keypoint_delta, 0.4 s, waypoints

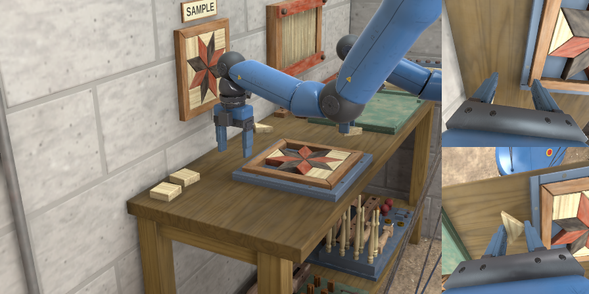R 341 505 1449, 0 100 0, -50 0 -86, 39. L 16 513 1320, 0 100 0, 80 0 -60, 71. Base. Camera 580, -1 36 93, 100 4 0

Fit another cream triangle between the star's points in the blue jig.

R421503448499500494501499503 L394504465495501495503500506 B500500500
